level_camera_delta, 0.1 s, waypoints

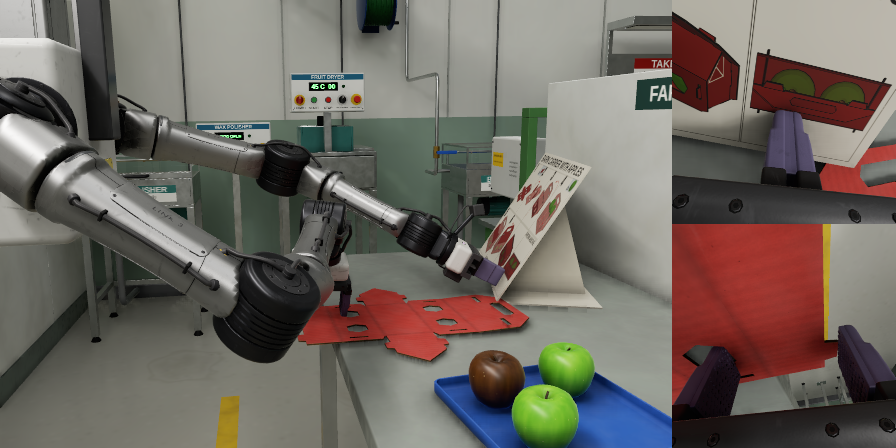R -39 340 1019, -9 96 27, -99 -6 -12, 84. L 317 319 1141, 88 47 -10, -11 -1 -99, 0. Base. Camera 1209, 0 18 98, 100 2 0

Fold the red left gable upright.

R490504492498500505496 L506502506501500497500 B500500500
